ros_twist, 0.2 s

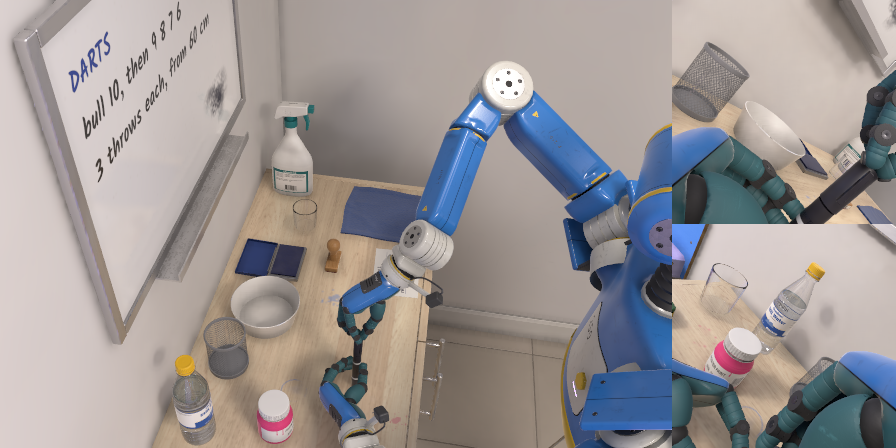R 515 -10 151, 2 11 -99, 94 34 6, 0, tips 15 41 124, 24 50 125, 6 48 123. L 518 3 69, -19 -97 -13, -98 19 6, 11, tips 15 -33 124, 22 -59 126, 5 -60 125. Base. Camera 394 779 1149, 16 -72 -67, -97 -23 2

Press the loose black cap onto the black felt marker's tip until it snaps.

right_twist: {linear: {x: 0.003, y: -0.006, z: 0.029}, angular: {x: 0.00, y: 0.00, z: 0.00}}
right_gripper: {position: 0.000}
right_thumb: {thumb_x: 0.000, thumb_y: 0.000, thumb_z: 0.000}
right_index: {index_x: 0.000, index_y: 0.000, index_z: 0.000}
right_middle: {middle_x: 0.000, middle_y: 0.000, middle_z: 0.000}
left_twist: {linear: {x: 0.000, y: 0.000, z: 0.000}, angular: {x: 0.00, y: 0.00, z: 0.00}}
left_gripper: {position: 0.000}
left_thumb: {thumb_x: 0.000, thumb_y: 0.000, thumb_z: 0.000}
left_index: {index_x: 0.000, index_y: 0.000, index_z: 0.000}
left_middle: {middle_x: 0.000, middle_y: 0.000, middle_z: 0.000}
cmd_vel: {linear: {x: 0.000, y: 0.000}, angular: {z: 0.00}}
